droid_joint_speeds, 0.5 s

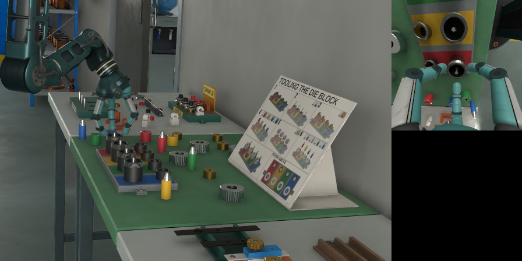R joints -47 -14 123 -41 -96 -108, 297 120 885, 6 2 -100, -83 55 -4, 47, tips 0 -32 152, 28 16 152, -27 16 152. Torso joints 766. Base. Camera -43 -1561 1296, 32 92 -23, 95 -31 6

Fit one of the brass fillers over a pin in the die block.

[0.40, 0.15, 0.06, 0.05, -0.05, -0.33, 0.68, 0.000, 0.000, 0.000, 0.000, 0.000, 0.000, 0.000, 0.000, 0.000, 0.000, 0.000, 0.000, 0.000]
